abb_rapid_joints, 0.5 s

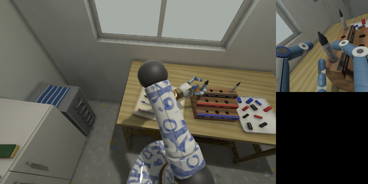R joints -35 54 -28 121 -102 66 -35, 562 -149 175, 53 -85 0, -45 -28 -85, 43, tips 0 -29 146, 26 15 146, -25 14 146. Torso joints 533. Base. Camera 15 161 750, 61 8 -79, 13 -99 0
MoveAbsJ [-35.0,53.9,-28.4,120.6,-102.4,65.9,-35.3], vmax, fine, tool0;
g_MoveTo 42.8;
Set_thumb [0.0,-28.9,146.1];
Set_index [26.2,15.1,146.4];
Set_middle [-25.4,14.2,146.4];
Set_torso [532.8];
Set_base [0.0,0.0,0.0];

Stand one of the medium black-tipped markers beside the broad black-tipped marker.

MoveAbsJ [-34.1,42.2,-23.7,118.8,-87.1,59.5,-47.1], vmax, fine, tool0;
g_MoveTo 42.6;
Set_thumb [0.0,-29.0,146.1];
Set_index [26.0,15.2,146.5];
Set_middle [-25.4,13.8,146.5];
Set_base [-0.1,0.0,0.0];
